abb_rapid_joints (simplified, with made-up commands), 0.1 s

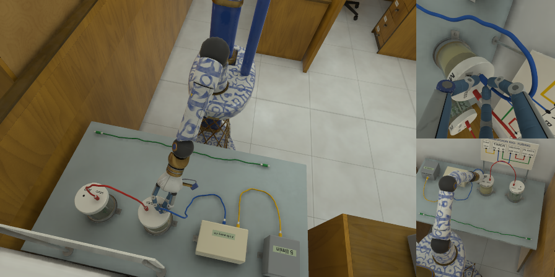R joints -6 42 -12 95 -41 2 59, 722 -73 186, 66 -17 -73, 69 -25 68, 13, tips 0 -21 146, 10 7 147, -9 7 147. Torso joints 571. Base. Camera 951 82 1102, -52 -4 -85, -19 98 7
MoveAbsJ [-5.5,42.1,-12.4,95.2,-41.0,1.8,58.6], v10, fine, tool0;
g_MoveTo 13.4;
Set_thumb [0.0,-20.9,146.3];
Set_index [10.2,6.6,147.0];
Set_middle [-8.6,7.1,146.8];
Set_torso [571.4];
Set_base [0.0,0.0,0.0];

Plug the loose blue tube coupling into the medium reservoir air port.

MoveAbsJ [-5.5,42.7,-12.4,95.2,-40.9,1.8,58.6], v40, fine, tool0;
g_MoveTo 0.0;
Set_thumb [0.0,-21.0,146.3];
Set_index [-0.9,2.2,141.9];
Set_middle [1.5,1.8,140.9];
Set_base [0.1,0.0,0.0];
